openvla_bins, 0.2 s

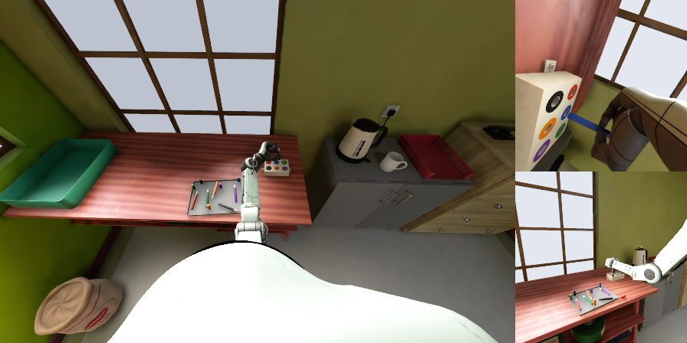R 127 -111 1010, 91 -4 41, -30 -75 59, 1, tips 22 40 128, 25 68 131, 8 53 78, -13 50 69. Camera 1650, 0 -62 -79

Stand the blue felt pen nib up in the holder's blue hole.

128 128 129 139 135 122 1 128 128 128 128 128 128 128 128 128 128 128 128
